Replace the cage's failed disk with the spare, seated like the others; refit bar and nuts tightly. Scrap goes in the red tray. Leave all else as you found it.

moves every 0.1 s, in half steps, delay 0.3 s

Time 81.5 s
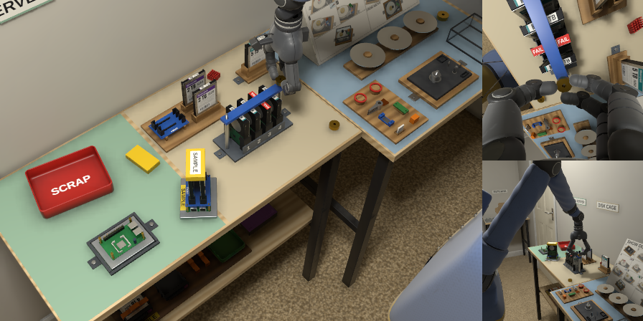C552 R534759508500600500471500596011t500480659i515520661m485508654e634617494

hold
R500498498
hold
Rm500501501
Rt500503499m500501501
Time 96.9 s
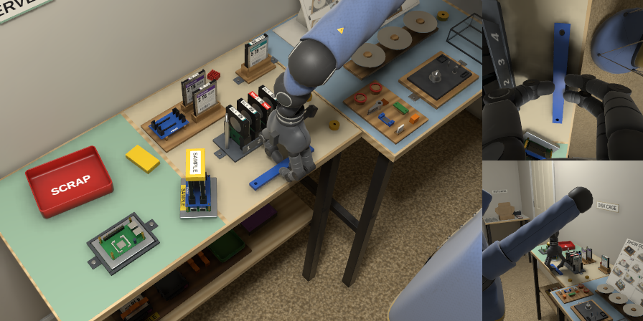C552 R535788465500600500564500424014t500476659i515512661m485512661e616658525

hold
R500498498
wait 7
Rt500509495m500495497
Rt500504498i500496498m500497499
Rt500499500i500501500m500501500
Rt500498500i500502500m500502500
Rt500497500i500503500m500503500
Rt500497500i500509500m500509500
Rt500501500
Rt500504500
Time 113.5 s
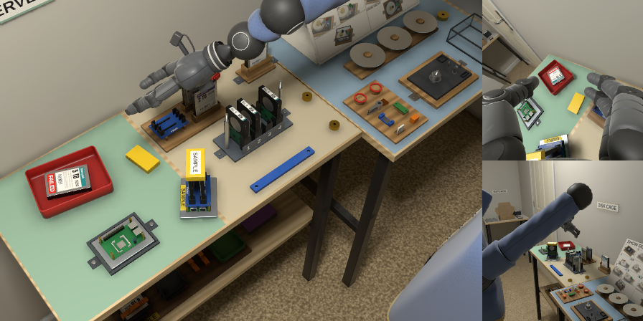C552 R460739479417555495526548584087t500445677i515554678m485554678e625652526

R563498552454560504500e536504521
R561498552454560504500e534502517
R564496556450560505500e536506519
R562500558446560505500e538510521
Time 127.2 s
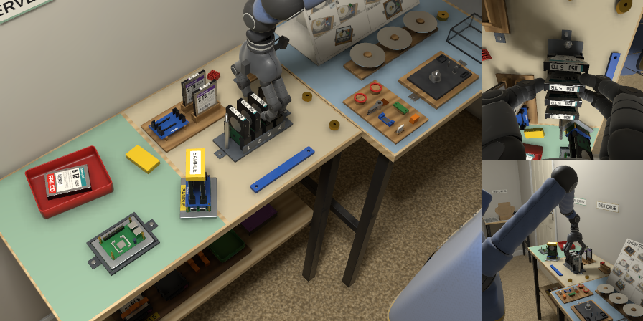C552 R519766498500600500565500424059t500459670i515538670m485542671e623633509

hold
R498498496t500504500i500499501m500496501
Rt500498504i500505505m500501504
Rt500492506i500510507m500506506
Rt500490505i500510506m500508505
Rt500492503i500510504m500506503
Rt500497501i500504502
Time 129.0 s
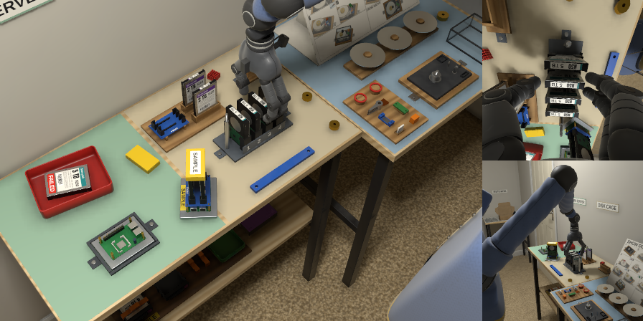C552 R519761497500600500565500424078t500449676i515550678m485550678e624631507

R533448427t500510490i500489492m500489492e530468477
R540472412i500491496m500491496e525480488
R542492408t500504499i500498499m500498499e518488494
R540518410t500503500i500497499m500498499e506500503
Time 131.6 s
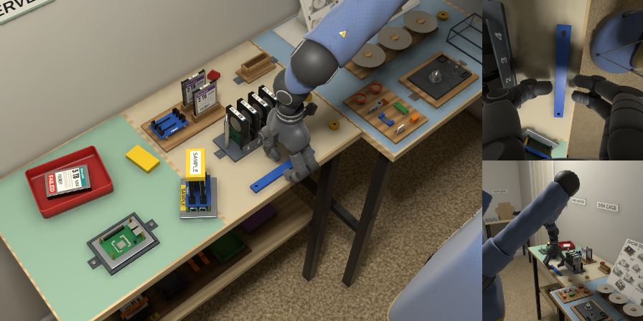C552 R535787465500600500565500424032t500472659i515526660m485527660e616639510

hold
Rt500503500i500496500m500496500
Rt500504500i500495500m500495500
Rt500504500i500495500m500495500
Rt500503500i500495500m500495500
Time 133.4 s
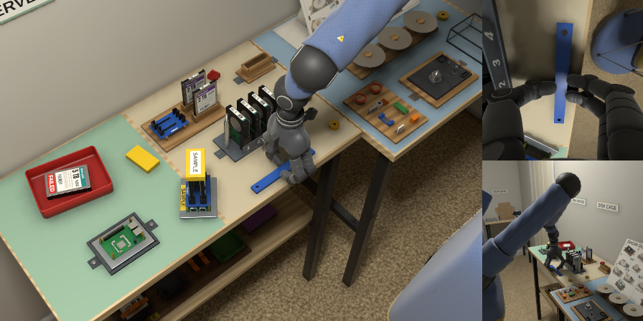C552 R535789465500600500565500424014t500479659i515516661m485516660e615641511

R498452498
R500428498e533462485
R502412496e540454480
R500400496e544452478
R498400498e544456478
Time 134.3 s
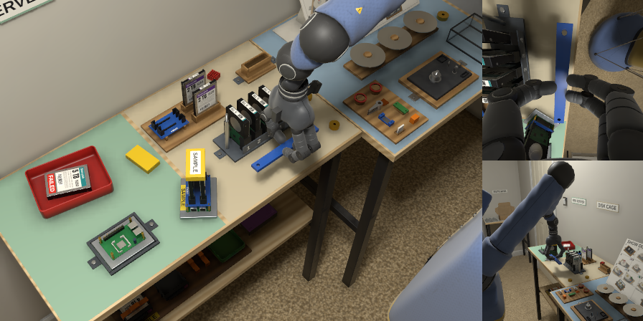C552 R535762465500600500565500424014t500479660i515515661m485515660e630626504

R449478579e484506498
R448492583e474514500
R451504577e468518503
R456510568e466520505
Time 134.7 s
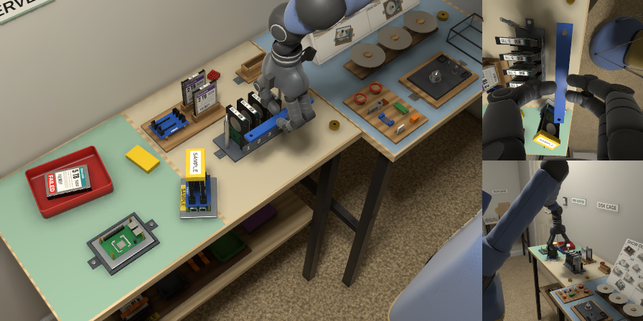C552 R528749476500600499565499424014t500479660i515515661m485515660e631623501

R472520543e473520509
R486528519
R496520504
hold
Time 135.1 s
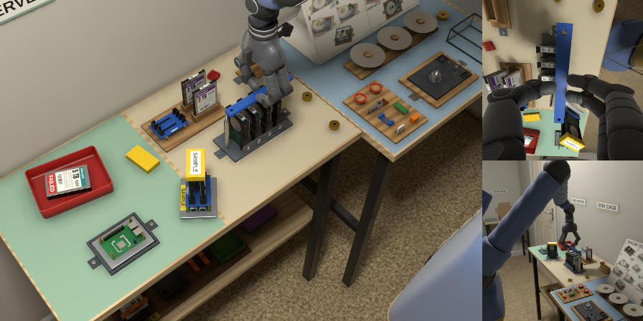C552 R518750492501600499565499424014t500479660i515515661m485515660e625627502

hold
hold
hold
hold
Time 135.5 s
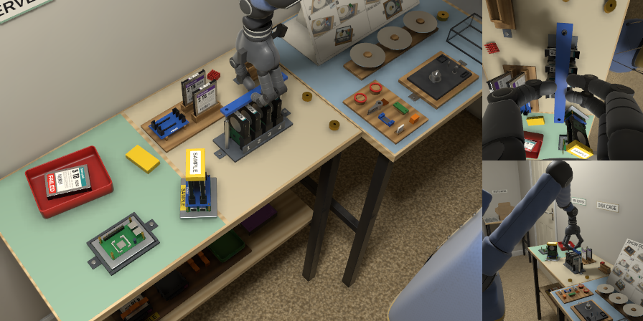C552 R518754494500600499565499424014t500479660i515515661m485515660e624628503

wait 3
R498500498
R498504498
R498508498
R498510498
R500510498
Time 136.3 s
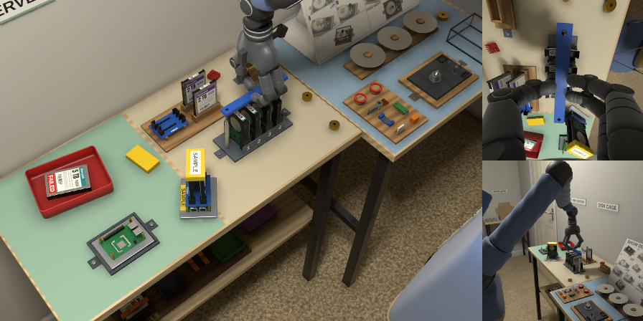C552 R517754494500600500565500424014t500479660i515515661m485515660e624628503

R500508498
R500510498
R500510498
R500510498
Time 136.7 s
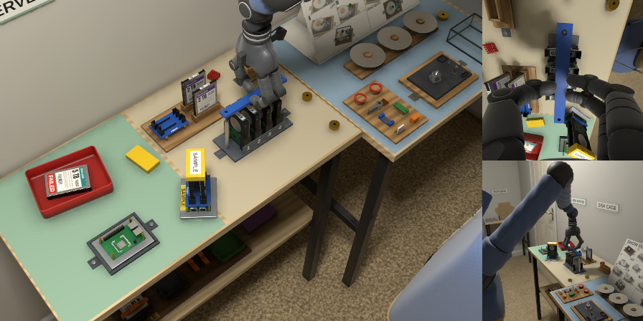C552 R517757494500600500565500424014t500479660i515515661m485515660e623629504

R500508496
R500508496
R500508496
R500508498
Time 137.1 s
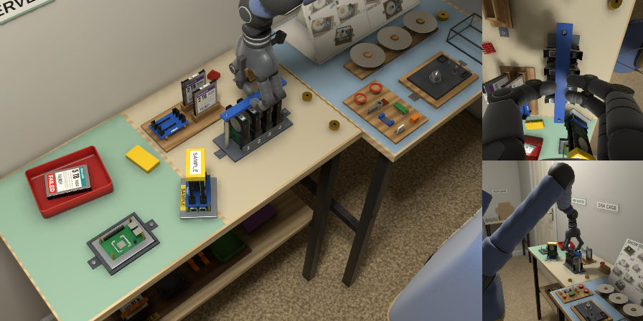C552 R517759494500600500565500424014t500479660i515515661m485515660e622631505

R500506498
hold
hold
Rt500505497i500496498m500496498
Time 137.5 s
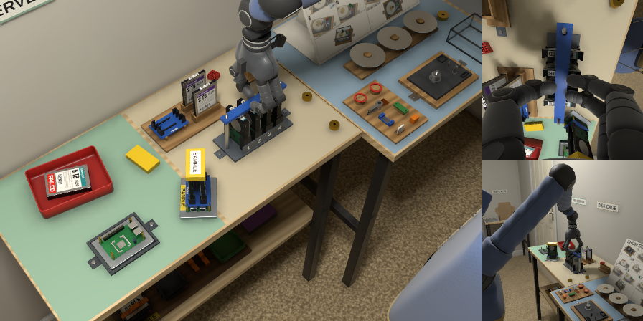C552 R517762494500600500565500424014t500479660i515515661m485515660e622632506

Rt500501500i500499500m500499500
Rt500499500i500501500m500501500
Rt500497500i500503500m500503500
Rt500496500i500505500m500505500
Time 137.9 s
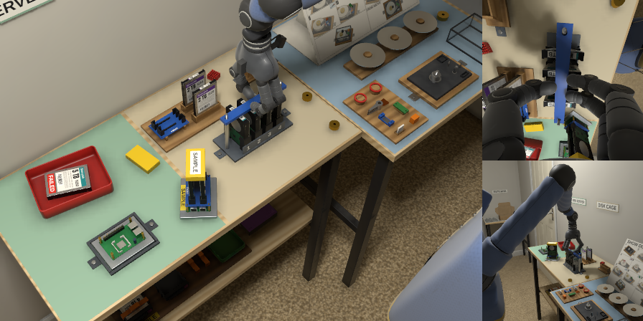C552 R517762494500600500565500424014t500479660i515516661m485516661e622632506

Rt500498500i500505500m500505500
Rt500500499
Rt500501499
Rt500502499i500500499
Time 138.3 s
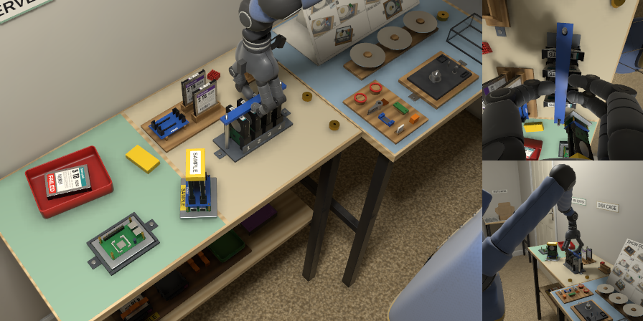C552 R517762494500600500565500424021t500476660i515520661m485520661e622632506

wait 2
R500472498t500496500i500505500m500504499
R506448497e518476482
R534438501
R569446504m500502500
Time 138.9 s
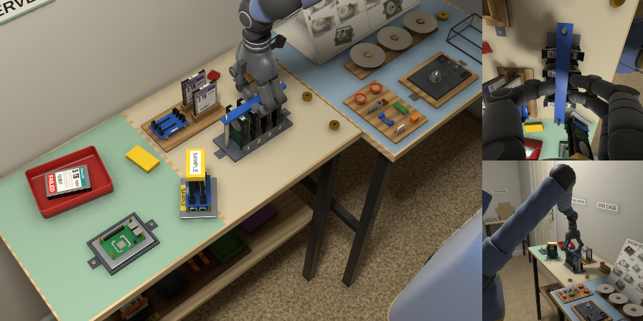C552 R517762494500600500565500424021t500477658i515521660m485521661e622631506

R591462509
R601480509e589480524
R601492509e586484522
R601500509e587490524
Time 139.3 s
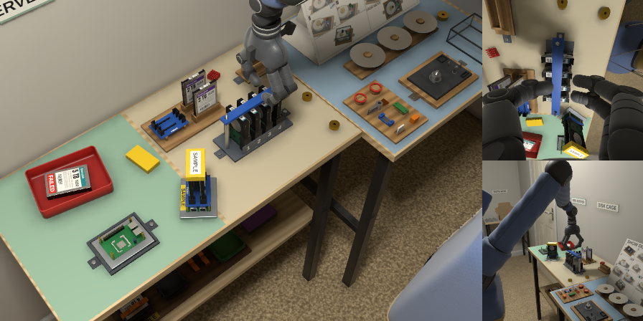C552 R527750495500600500565500424029t500473658i515525660m485525660e637624506

R599512509e583500526
R597526509
R583548506
R565566504
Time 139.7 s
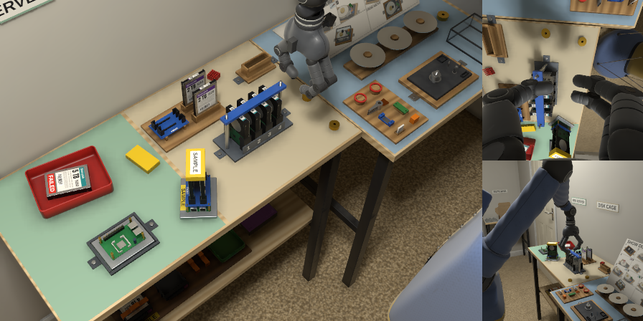C552 R549749497499600500565500424030t500473658i515526660m485526660e656622511

R542582502e502534538
R524586500e483536534
R510568499
R504548498
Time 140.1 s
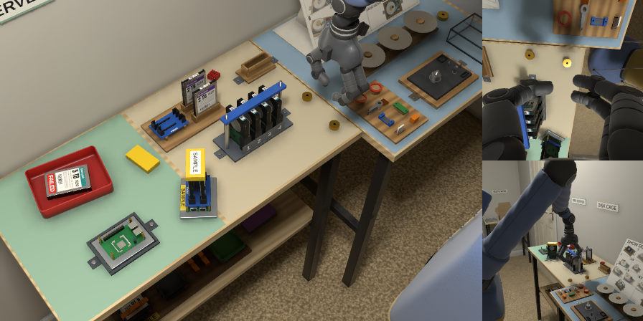C552 R565761499499600500565500424030t500473658i515526660m485526660e664627519

R500522498
R500508496
hold
hold
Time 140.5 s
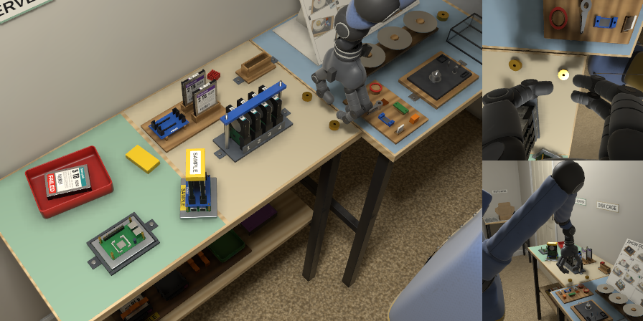C552 R567775500500600500565500424030t500473658i515526660m485526660e660632523

hold
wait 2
R500520498
R500542498
R500548498e476526518
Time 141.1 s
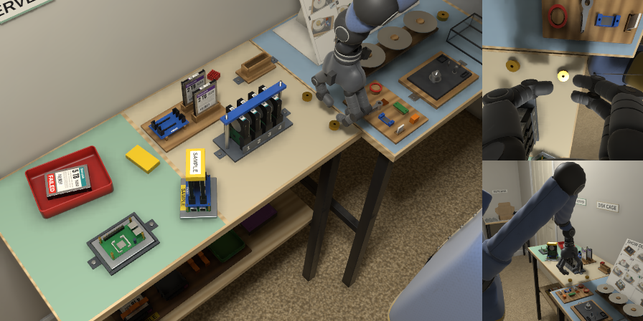C552 R567775499500600500565500424030t500473658i515526660m485526660e660632523

R500542498e479520514
R500534496
R502530496
R502518498
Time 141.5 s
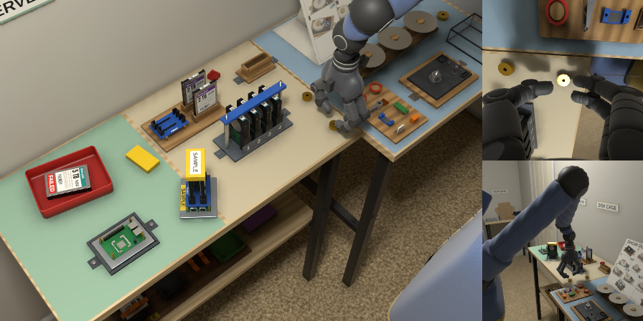C552 R567783500500600500565499424030t500473658i515526660m485526660e655637526

hold
hold
Rt500505500i500496500m500496500
Rt500506500i500489500m500489500
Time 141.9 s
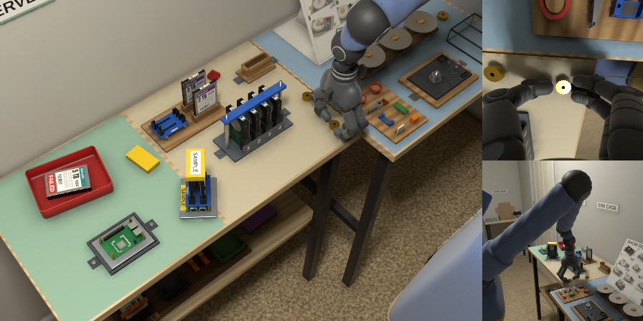C552 R567789500500600500565500424030t500473658i515526660m485526660e654639528

Ri500495500
Rt500503500i500495500m500495500
Rt500498500i500499500m500501500
Rt500507495i500492496m500493496
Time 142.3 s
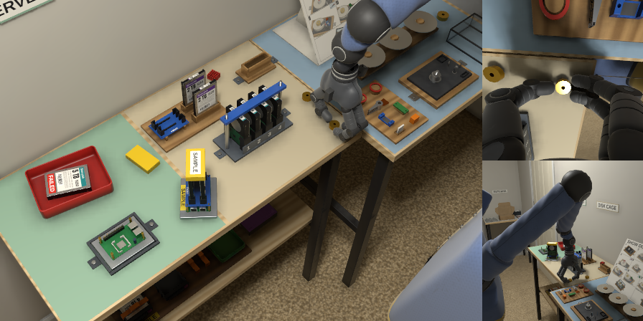C552 R567789500500600500565500424019t500478658i515519660m485519660e654639528

Rt500516490i500485492m500485492
hold
Rt500517491i500484492m500484492
hold
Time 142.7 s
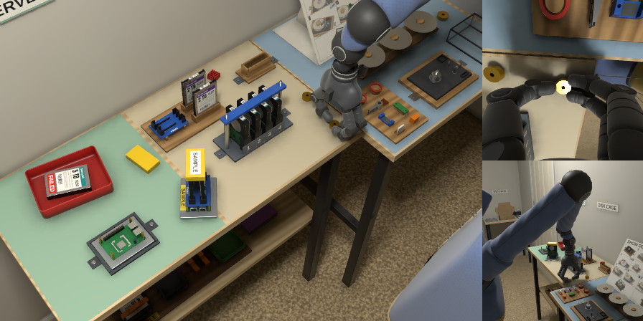C552 R567789500500600500565500424014t500480657i515516660m485517659e654639528

Rt500516492i500485492m500485492
Rt500514493i500486493m500486493
Rt500513493i500487493m500487493
R500494498t500512494i500488494
R500474498500492500500t500511495i500489494m500488494
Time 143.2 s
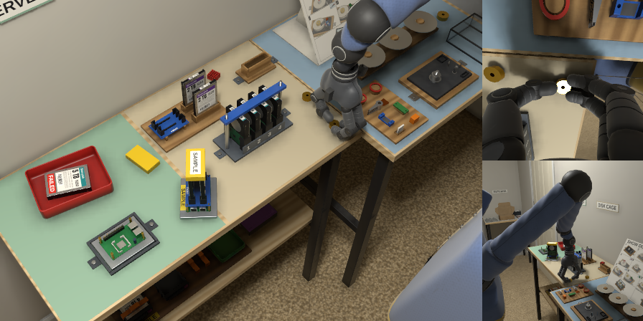C552 R567789500500600500565500424013t500480658i515516660m485516660e654639528

R500448496500480500500t500510495i500490494m500490494
R500420496502456500500t500509496e533452465
R498402496502430500500i500491495m500490495e537438450
R496392496500414500500t500510495i500490494m500489494e543436444
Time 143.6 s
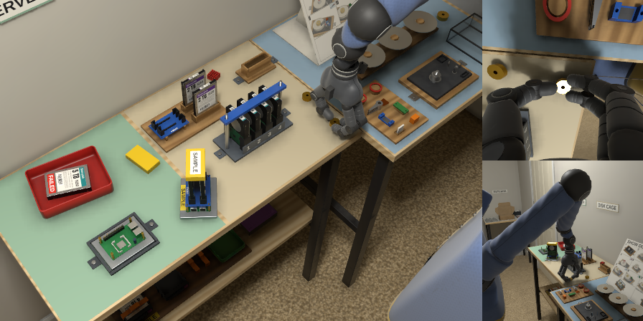C552 R567784500500600499570500428013t500480658i515516661m485516661e656637527

R494396497500410498500t500511494i500489493m500488493e537444446
R484404496500408498500t500512494i500488493m500487493e521450446
R471414491500406498500e503454443
R454430484500408500500e481460446
